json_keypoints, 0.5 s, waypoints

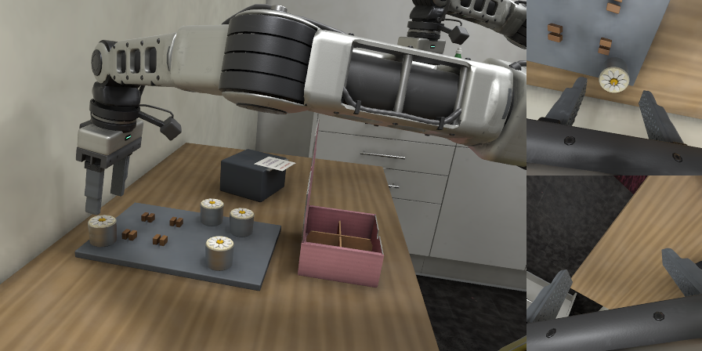R 389 -108 243, 0 0 -100, 0 100 0, 110. L 542 498 94, 12 10 -99, -63 78 0, 65. Base. Camera -68 733 374, 69 -64 -35, -66 -75 7
{"right": {"points": [389.2, -108.2, 362.6, 389.2, -173.2, 242.6, 389.3, -43.2, 242.6]}, "left": {"points": [526.8, 486.5, 212.8, 514.9, 531.0, 94.2, 568.2, 465.3, 94.4]}, "base": [0.0, 0.0, 0.000]}

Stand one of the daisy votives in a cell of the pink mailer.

{"right": {"points": [388.3, -109.1, 362.0, 388.2, -174.0, 242.0, 388.3, -44.0, 242.0]}, "left": {"points": [532.8, 490.1, 202.6, 521.8, 535.8, 84.3, 574.9, 469.8, 84.2]}, "base": [0.1, -0.1, 0.000]}
